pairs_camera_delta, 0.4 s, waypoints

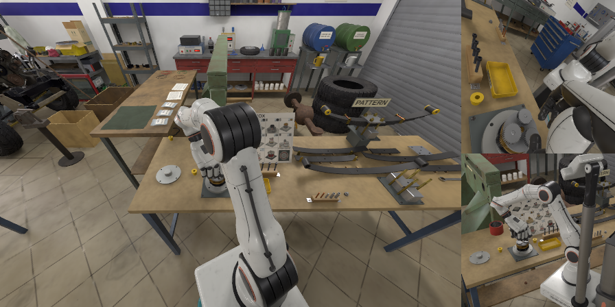R -83 99 780, -1 73 69, 65 52 -55, 16, tips 24 41 155, 24 95 157, 9 61 103, -14 57 91, -31 56 82. Base. Camera 720, 0 -73 -69

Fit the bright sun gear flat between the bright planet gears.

position x=+90 y=+0 z=-10 rotation rx=+0.2 ry=-1.3 rz=-1.4 grip=-1 thumb thumb_x=+0 thumb_y=+1 thumb_z=+0 index index_x=+0 index_y=-2 index_z=+0 middle middle_x=+1 middle_y=+0 middle_z=+3 ring ring_x=+0 ring_y=+0 ring_z=+1 little little_x=+1 little_y=+0 little_z=+2 | base forward=+0 left=+0 turn_left=+0.0
